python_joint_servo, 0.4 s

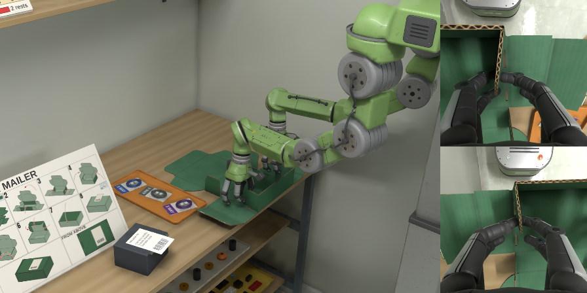R joints -8 4 38 45 42 -115 -45, 502 -121 42, -11 6 -99, -1 100 6, 0, tips 18 3 141, 18 16 145, -18 26 143, -18 -24 144. L joints -13 0 38 47 28 -105 -44, 502 119 21, 0 8 -100, 1 100 8, 0, tips 19 -15 132, 18 -30 147, -18 -31 147, -18 19 146. Torso joints 802. Base. Camera -438 1439 1091, 54 -70 -47, -78 -62 3
right.servo_j([-0.138, 0.067, 0.671, 0.793, 0.732, -1.999, -0.785])
right.gripper.move(0.000)
right.move_thumb(0.018, 0.003, 0.141)
right.move_index(0.018, 0.016, 0.145)
right.move_middle(-0.018, 0.026, 0.143)
right.move_ring(-0.018, -0.024, 0.144)
left.servo_j([-0.232, -0.003, 0.671, 0.826, 0.493, -1.825, -0.766])
left.gripper.move(0.000)
left.move_thumb(0.019, -0.015, 0.132)
left.move_index(0.018, -0.030, 0.147)
left.move_middle(-0.018, -0.031, 0.147)
left.move_ring(-0.018, 0.019, 0.146)
torso.move(0.802)
base.move(0.000, 0.000, 0.000)

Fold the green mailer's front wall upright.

right.servo_j([-0.139, 0.048, 0.722, 0.801, 0.760, -2.056, -0.748])
right.gripper.move(0.002)
right.move_thumb(0.018, -0.001, 0.141)
right.move_index(0.018, 0.018, 0.145)
right.move_middle(-0.018, 0.029, 0.143)
right.move_ring(-0.018, -0.027, 0.144)
left.servo_j([-0.244, 0.006, 0.652, 0.812, 0.466, -1.809, -0.754])
left.move_thumb(0.019, -0.029, 0.116)
left.move_index(0.018, -0.018, 0.147)
left.move_middle(-0.018, -0.029, 0.146)
left.move_ring(-0.018, 0.020, 0.147)
base.move(0.000, 0.000, -0.001)
